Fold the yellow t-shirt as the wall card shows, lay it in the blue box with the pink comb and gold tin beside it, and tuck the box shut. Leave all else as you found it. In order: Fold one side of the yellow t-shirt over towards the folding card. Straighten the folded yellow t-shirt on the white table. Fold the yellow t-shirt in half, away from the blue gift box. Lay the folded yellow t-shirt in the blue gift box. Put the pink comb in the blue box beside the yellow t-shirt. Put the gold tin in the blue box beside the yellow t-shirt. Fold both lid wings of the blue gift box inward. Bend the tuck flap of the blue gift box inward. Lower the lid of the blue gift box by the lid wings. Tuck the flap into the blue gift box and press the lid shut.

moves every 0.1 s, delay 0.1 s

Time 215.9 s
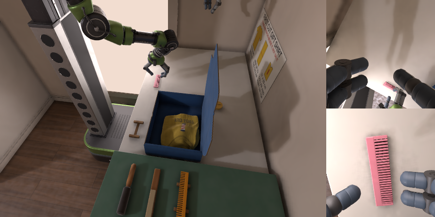C550 R490672461500600500599500487040t500471630i512528631m488528631e435580428 L560599507486599500535505407030t500524646i512477647m488478646e479568526

Rt500503499i500497499m500497499
Rt500499501i500499500m500500501
Rm500501500
R499503498i500501501
R498508495
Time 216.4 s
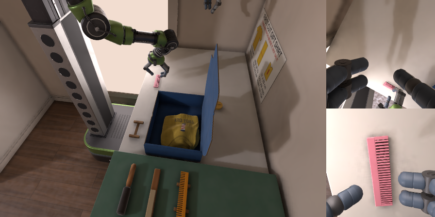C550 R490672461500600500599500488037t500472629i512527630m488527631e435580428 L560599507486599500535505407030t500524646i512477647m488478646e479568526

R497513492
R495515490
R496514491
R497512494m500499500
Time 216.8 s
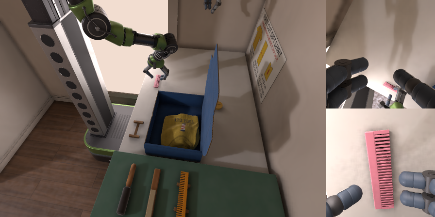C550 R489677458500600500599500488038t500472630i512527631m488528630e436580428 L560599507486599500535505407030t500524646i512477647m488478646e479568526

R498509497
R499507499
R499506500
R499506500
